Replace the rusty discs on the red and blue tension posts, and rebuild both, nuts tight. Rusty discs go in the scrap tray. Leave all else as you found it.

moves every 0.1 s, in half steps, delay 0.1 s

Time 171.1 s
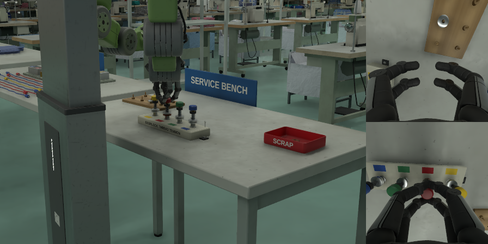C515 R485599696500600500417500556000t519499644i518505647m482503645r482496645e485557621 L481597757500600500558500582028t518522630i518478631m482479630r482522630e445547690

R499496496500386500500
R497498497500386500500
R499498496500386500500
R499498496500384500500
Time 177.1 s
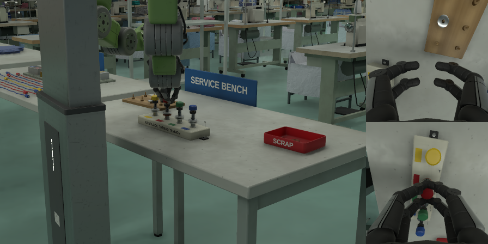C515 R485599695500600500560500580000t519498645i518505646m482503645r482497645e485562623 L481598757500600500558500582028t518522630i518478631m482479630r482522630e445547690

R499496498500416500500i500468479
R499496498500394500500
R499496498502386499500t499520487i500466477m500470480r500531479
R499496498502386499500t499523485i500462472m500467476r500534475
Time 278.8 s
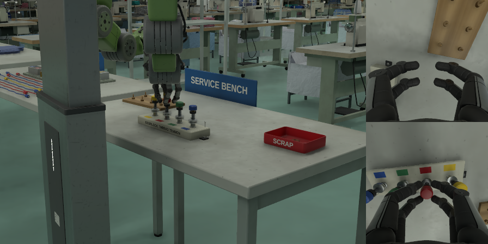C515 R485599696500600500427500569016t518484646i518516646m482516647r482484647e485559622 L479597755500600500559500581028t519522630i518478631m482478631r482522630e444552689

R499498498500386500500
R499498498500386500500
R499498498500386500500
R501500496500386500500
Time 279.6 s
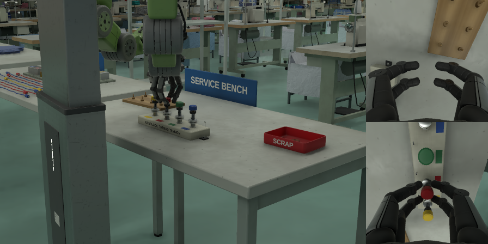C515 R485599696500600500438500422016t518484646i518516646m482516647r482484647e485553620 L479597755500600500559500581028t519522630i518478631m482478631r482522630e444552689

R499498498500386500500
R499498498500386500500
R499500496500386500500
R499498496502386499500
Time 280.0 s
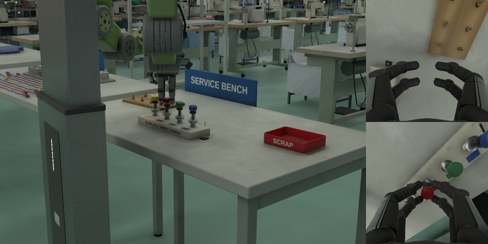C515 R485599696500600500516500401016t518484646i518516646m482516647r482484647e485549620 L479597755500600500559500581028t519522630i518478631m482478631r482522630e444552689

R499498496502386499500
R499498498500386500500
R499500498500386500500
R499500498500386500500
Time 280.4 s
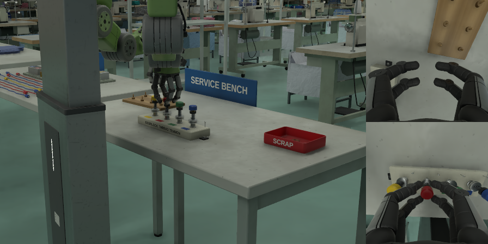C515 R485599696500600500583500444016t518484646i518516646m482516647r482484647e485546619 L479597755500600500559500581028t519522630i518478631m482478631r482522630e444552689

R499498496500390500500t500502500i500498500m500497500r500503500
R499496498502416499500t500505500i500496500m500495500r500505500
R499496498502446499500m500495500r500505500
R499496498500474500500t500505500i500496500m500495500r500505500
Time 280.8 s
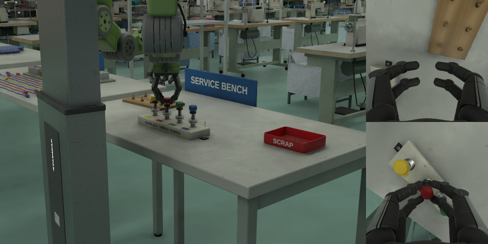C515 R485599696500600500600500509011t518487646i518514646m482513647r482487647e485543619 L479597755500600500559500581028t519522630i518478631m482478631r482522630e444552689

Rt500505500i500496500m500495500r500505500
R499498498t500505500i500496500m500495500r500506500e500480500 Le500502500
R499500498500500500500t500505500i500496500m500494499r500501499
Rt500504500i500496500
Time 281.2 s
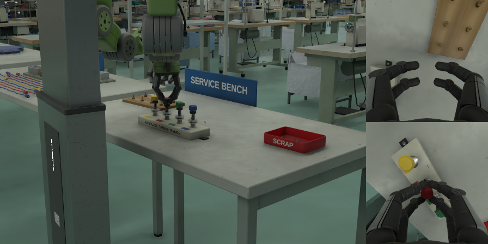C515 R485599696500600500599500517002t518492647i518510646m482510647r482490647e485542619 L479597755500600500559500581028t519522630i518478631m482478631r482522630e444552689

Ri500496500m500495499r500499499
R499498498502504499500t500505497i500493497m500491496r500509497
R499498498500516500500t500518491i500476487m500475486r500526487
R499500498500536500500t500528482i500463474m500462473r500539474
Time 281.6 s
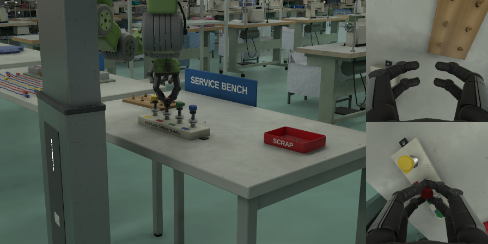C515 R485599696500600500599500515000t518494647i518507646m482506646r482492646e485541619 L479597755500600500559500581028t519522630i518478631m482478631r482522630e444552689

R499498498500568500500t500528481i500463472m500463472r500536473
R499496498502598499500t500527481i500465473m500464472r500535473
R498496501502612499500t499528480i500463472m500462470r500537472
R498496501500614500500
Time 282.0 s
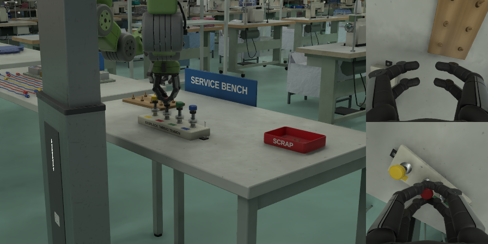C515 R485599696500600500592500462000t519497646i518503644m482503645r482497644e485544619 L479597755500600500559500581028t519522630i518478631m482478631r482522630e444552689

R500496500500614500500
R500496500502614499500m500461469
R499496498502614499500
R499496498500616500500
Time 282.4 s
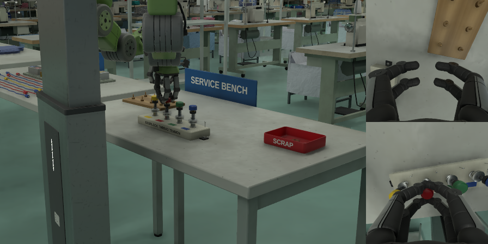C515 R485599696500600500535500406000t519497646i518503644m482504646r482497644e485548619 L479597755500600500559500581028t519522630i518478631m482478631r482522630e444552689

R499496498500616500500
R499496498500614500500
R499496498500614500500
R499496498500614500500
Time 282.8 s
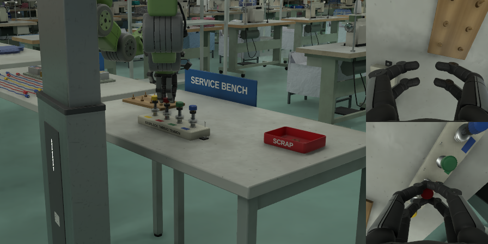C515 R485599696500600500455500411000t519497646i518503644m482504646r482498644e485551620 L479597755500600500559500581028t519522630i518478631m482478631r482522630e444552689

R499496498500614500500
R499496498500614500500
R499496498500616500500
R499496498500614500500
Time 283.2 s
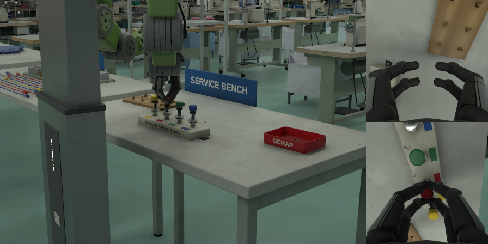C515 R485599696500600500404500473000t519497646i518503644m482504646r482498644e485555620 L479597755500600500559500581028t519522630i518478631m482478631r482522630e444552689

R499496498500614500500
R499496498500614500500
R499496498500614500500m500460468
R498496499500614500500
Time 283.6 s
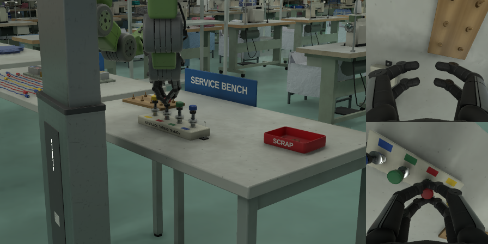C515 R485599696500600500415500553000t519497646i518503644m482505646r482498644e485558621 L479597755500600500559500581028t519522630i518478631m482478631r482522630e444552689

R500498500500614500500m500459467
R499498498500614500500
R499496498500616500500
R499496498500616500500m500458466
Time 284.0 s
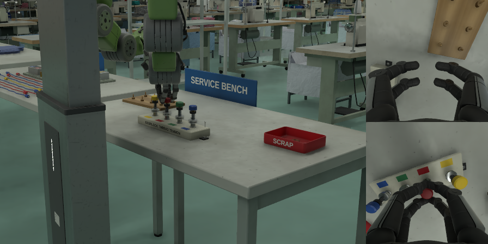C515 R485599696500600500481500598000t519497646i518503644m482505647r482499643e485561622 L479597755500600500559500581028t519522630i518478631m482478631r482522630e444552689

R499496498501614502500i500464472
R499496498501608502500m500459467r500534473
R499498498500584500500t499520486i500473482m500469477r500525483
R499498498500552500500t499503496i500494496m500491493r500504497
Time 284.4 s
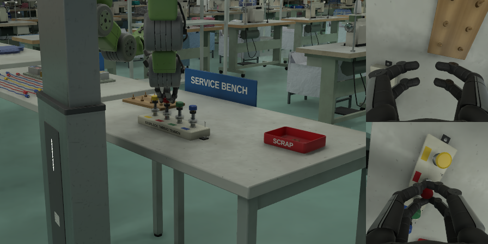C515 R485599696500600500550500587000t519496646i518503644m482506647r482498643e485563623 L479597755500600500559500581028t519522630i518478631m482478631r482522630e444552689

R499498498500512500500t499490500i500511502m500508499r500488503
R499496498502474499500t499489501i500514502m500509499r500486503
R497496497502432499500t500488502i500515503r500488503
R497500497500402500500t500492502r500490503
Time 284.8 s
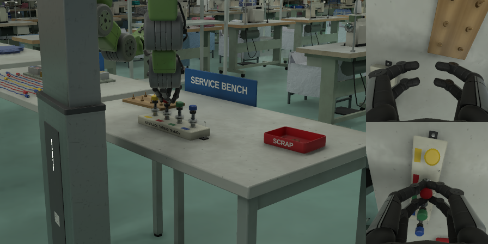C515 R485599696500600501557499582009t518487646i518512646m482513646r482489645e485563623 L479597755500600500559500581028t519522630i518478631m482478631r482522630e444552689

R499500496500388500500t500497501i500503501r500495502
R499500496500386500500t500501500i500499500r500499500
R499500498500386500500i500499500
R499500498500384500500
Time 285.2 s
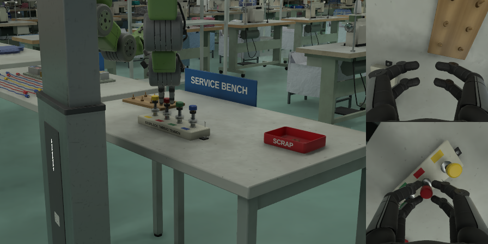C515 R484599696500600500481500598017t518483647i518517647m482516646r482483647e485561622 L479597755500600500559500581028t519522630i518478631m482478631r482522630e444552689

R501498496499386498500
R499498496499386498500
R499500496500386500500
R499498498500386500500
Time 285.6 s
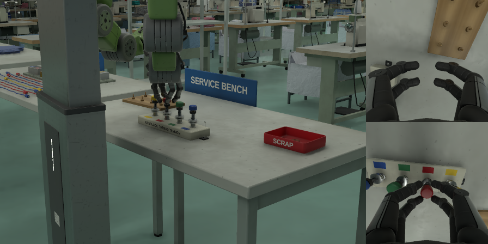C515 R484599696500600500415500552016t518484647i518516647m482516646r482484646e485558622 L479597755500600500559500581028t519522630i518478631m482478631r482522630e444552689

R499498498500386500500
R499498498500386500500
R499500496500386500500
R499498498502386499500
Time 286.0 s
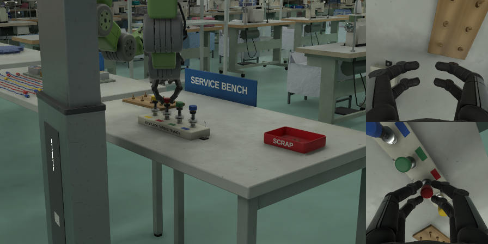C515 R485599696500600500404500473016t518484647i518516647m482516646r482484646e485555621 L479597755500600500559500581028t519522630i518478631m482478631r482522630e444552689

R499498498502384499500
R499498498500386500500
R499500496500386500500
R499500498500386500500
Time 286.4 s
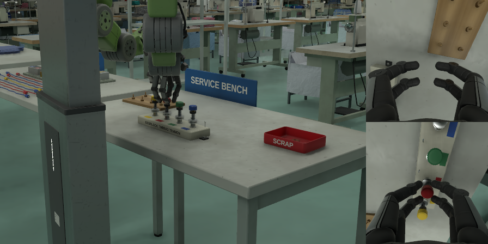C515 R485599696500600500455500411016t518484647i518516647m482516646r482484646e485552620 L479597755500600500559500581028t519522630i518478631m482478631r482522630e444552689

R499500496500386500500
R499498496502386499500
R499498496502384499500
R499498498500386500500
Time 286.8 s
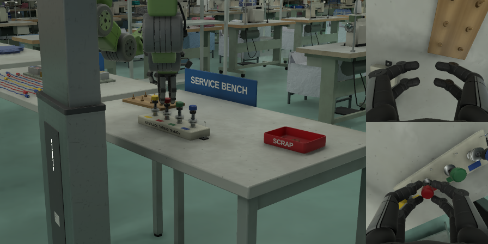C515 R484599696500600500525500403016t518484647i518516647m482516646r482484646e485550620 L479597755500600500559500581028t519522630i518478631m482478631r482522630e444552689

R499498498500386500500
R501500498500386500500
R499500496500386500500
R499498498502390499500t500503500i500497500m500498500r500502500
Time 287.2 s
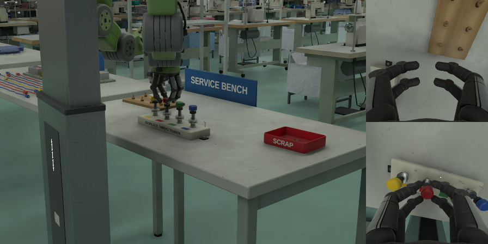C515 R485599696500600500593500462016t518484647i518516647m482516646r482484646e485545619 L479597755500600500559500581028t519522630i518478631m482478631r482522630e444552689

R499498496502414499500t500505500i500495500m500496500r500504500
R499498496500446500500t500505500i500495500m500496500r500504500
R499498498500474500500t500505500i500495500m500496500r500504500
Rt500505500i500495500m500496500r500504500
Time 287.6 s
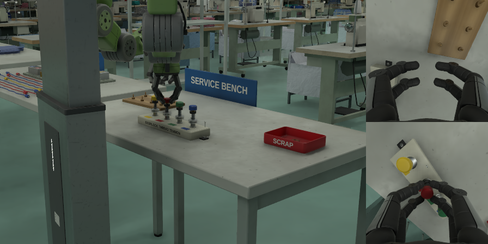C515 R484599696500600500599500515007t518489647i518512647m482513646r482487646e485544619 L479597755500600500559500581028t519522630i518478631m482478631r482522630e444552689

Rt500505500i500495500m500496500r500504500
Rt500505500i500495500m500495500r500505500
Ri500495500m500495500r500505500
Rm500494500r500506500
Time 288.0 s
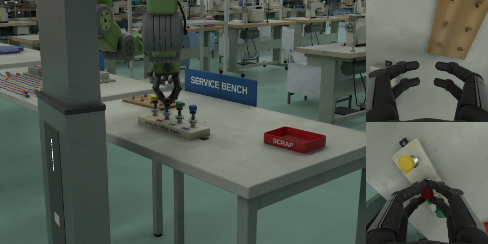C515 R485599696500600500599500517000t518494647i518508647m482510647r482490647e485544619 L479597755500600500559500581028t519522630i518478631m482478631r482522630e444552689

Rt500508497i500490496m500491496r500510496
Rt500519490i500473485m500475486r500525486
R499498496t500523486i500467479m500469480r500531480
Rt500521487i500469480m500474483r500526483
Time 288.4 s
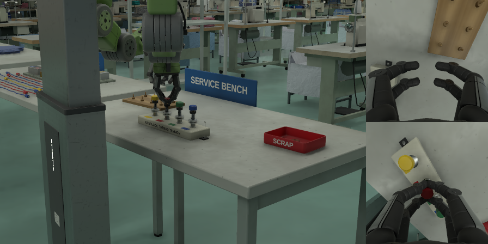C515 R485599696500600500599500517000t519495647i518506647m482504646r482496646e485544619 L479597755500600500559500581028t519522630i518478631m482478631r482522630e444552689

R499496498t499517489i500473483m500477486r500523486
Rt499519489i500471481m500474484r500525484
R499496498500508500500t499521487i500469479m500473482r500527482
R499496498500524500500
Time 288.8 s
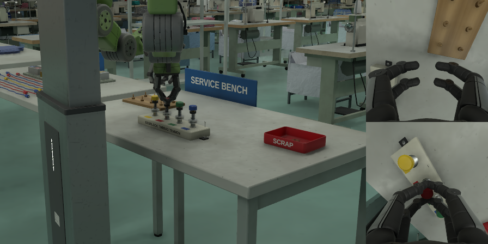C515 R485599696500600500599500516000t519497646i518504646m482503645r482497645e485544619 L479597755500600500559500581028t519522630i518478631m482478631r482522630e444552689

R499498498500552500500
R499498498500584500500
R499496498500606500500t499522486i500467477m500471480r500529480
R499496498500614500500t499525484i500463473m500467476r500533476
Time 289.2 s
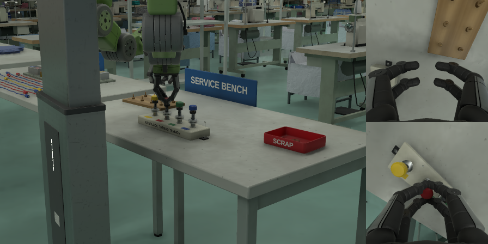C515 R485599696500600500596500471000t519498646i518504646m482503645r482497645e485546619 L479597755500600500559500581028t519522630i518478631m482478631r482522630e444552689

R499498498502614499500t499527481i500460468m500464472r500536472
R499496498502614499500t499529479i500458466m500463470r500537470
R499496498500614500500t499528480
R499498498500614500500
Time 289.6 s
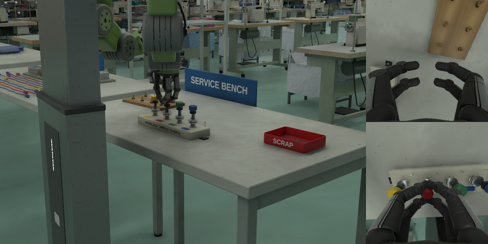C515 R485599696500600501544500410000t520498645i518505647m482503645r482497645e485550619 L479597755500600500559500581028t519522630i518478631m482478631r482522630e444552689

R499496498500614500500i500458466
R499496498500616500500
R499498498500616500500
R499496496500614500500
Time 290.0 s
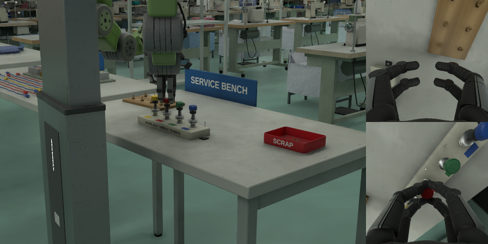C515 R485599696500600500464500407000t520499645i518505647m482503645r482497645e485554620 L479597755500600500559500581028t519522630i518478631m482478631r482522630e444552689

R499496496500614500500
R499498496501614502500
R499498496501614502500
R499496496500614500500m500463471
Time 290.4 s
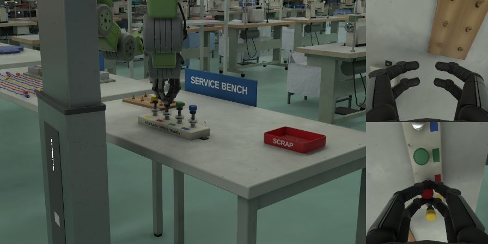C515 R485599696500600500411500454000t520499645i518506647m482503645r482497645e485556621 L479597755500600500559500581028t519522630i518478631m482478631r482522630e444552689

R499496496500614500500
R499498496500616500500i500456464
R499496496500616500500
R499496496500614500500
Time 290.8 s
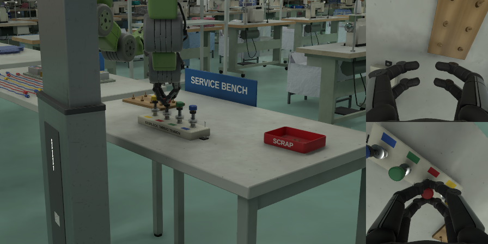C515 R485599696500600500406500534000t520499645i518507648m482503645r482497645e485559622 L479597755500600500559500581028t519522630i518478631m482478631r482522630e444552689

R499498498502614499500
R499496498502614499500
R499496498500614500500e501504504
R498496499500614500500
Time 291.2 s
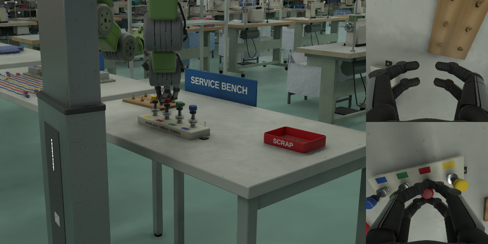C515 R485599695500600500471500596000t520499645i518507648m482503645r482497645e485562623 L479597755500600500559500581028t519522630i518478631m482478631r482522630e444552689

R499496498500614500500e499498502
R499496498502614499500
R499496498502598499500t498524484i500459469m500466475r500534475
R499498498502570499500t499509493i500476484m500483489r500517488
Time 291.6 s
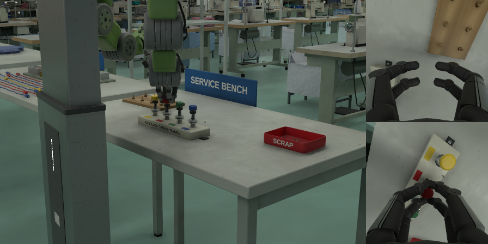C515 R485599695500600500541500591000t520499645i518507648m482503645r482497645e485562623 L479597755500600500559500581028t519522630i518478631m482478631r482522630e444552688

R499498498500532500500t499492500i500500496m500504499r500496499
R499498498500494500500t499486502i500509499m500513502r500487502
R499496498500452500500
R497496497500416500500t499491502i500509501m500513503r500487503
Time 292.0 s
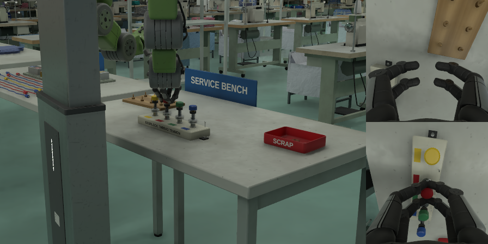C515 R485599696500600500562500579005t519489646i518510646m482509645r482491645e485563623 L479597755500600500559500581028t519522630i518478631m482478631r482522630e444552688

R499500496500394500500t499497500i500504500m500505501r500494501
R499500496500386500500m500501500r500498500
R501500498500384500500r500501500
R499500498500386500500
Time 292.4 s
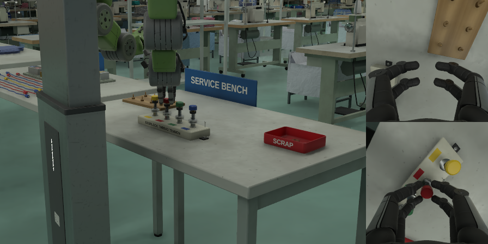C515 R485599696500600500501500600016t518484646i518516646m482517647r482483647e485561622 L479597755500600500559500581028t519522630i518478631m482478631r482522630e444552688

R499500498500386500500
R499498496500386500500
R499498496502386499500
R499498496502386499500
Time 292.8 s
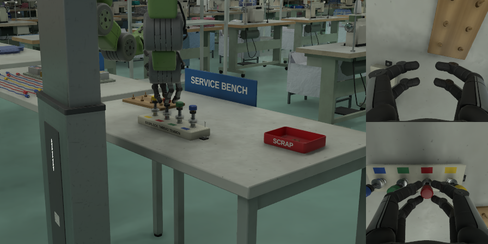C515 R485599696500600500427500569016t518484646i518516646m482516647r482484647e485559622 L479597755500600500559500581028t519522630i518478631m482478631r482522630e444552689

R499498498499384498500
R499500498499384498500
R499500498500386500500
R499498496500386500500
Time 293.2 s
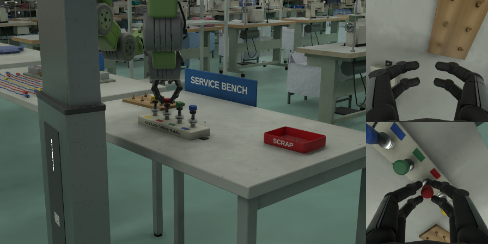C515 R485599696500600500402500482016t518484646i518516646m482516647r482484647e485556621 L479597755500600500559500581028t519522630i518478631m482478631r482522630e444552689

R499498498500386500500
R499500496500386500500
R499498498502386499500
R499498496502386499500
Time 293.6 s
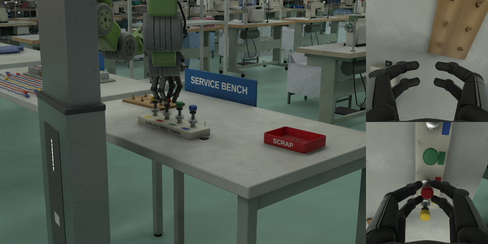C515 R485599696500600500446500416016t518484646i518516646m482516647r482484647e485553620 L479597755500600500559500581028t519522630i518478631m482478631r482522630e444552689

R499498498500386500500
R499498498500386500500
R499498498500386500500
R499500496500386500500
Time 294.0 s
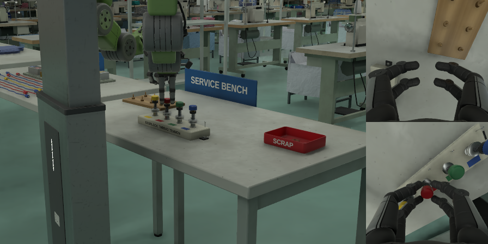C515 R485599696500600500525500403016t518484646i518516646m482516647r482484647e485550620 L479597755500600500559500581028t519522630i518478631m482478631r482522630e444552689

R499500496500386500500
R499498498500386500500
R499498498502386499500
R499498498502384499500
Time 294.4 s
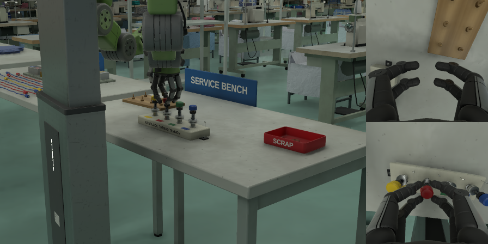C515 R485599696500600500583500444016t518484646i518516646m482516647r482484647e485547619 L479597755500600500559500581028t519522630i518478631m482478631r482522630e444552689

R499498498500400500500t500504500i500496500m500495500r500506499
R499498496500430500500
R499498496500460500500t500504500i500496500m500495500r500505500
Rt500504500i500496500m500495500r500504500
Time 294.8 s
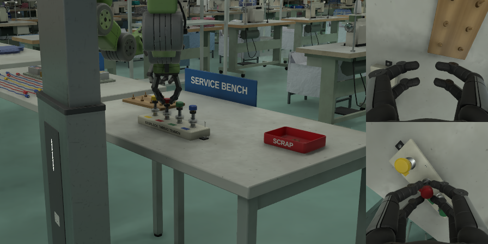C515 R484599696500600500599500513010t518487646i518513646m482513647r482488646e485544618 L479597755500600500559500581028t519522630i518478631m482478631r482522630e444552689

Rt500504500i500496500m500495500r500504500
Rt500504500i500496500m500495500r500505500
Rt500504500i500495500m500495500r500505500
R499498498500508500500t500504500i500495500
